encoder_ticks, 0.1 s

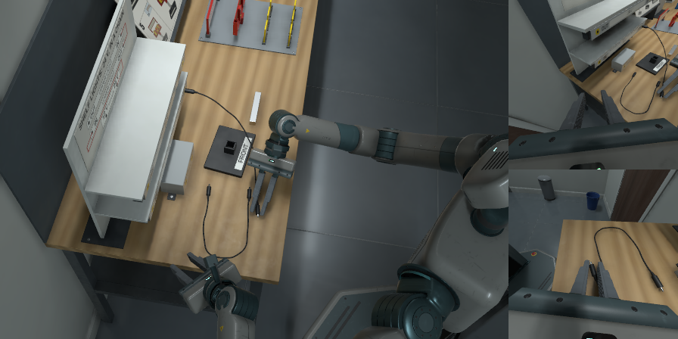R joints 39 13 -39 90 -101 89 -58, 555 62 837, -23 71 -67, 95 31 0, 20. L joints 119 86 -126 139 45 -49 -122, 553 373 1026, 74 -18 -64, -23 -97 0, 38. Torso joints 706. Base. Camera 149 732 2371, 28 -43 -86, -79 -61 5
2494,2200,1606,3068,893,3060,1383,20,3400,3023,617,3632,2565,1489,655,38,706,0,0,2048

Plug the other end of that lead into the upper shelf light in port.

2494,2206,1608,3066,897,3061,1377,20,3400,3022,617,3632,2566,1488,655,38,706,0,0,2048
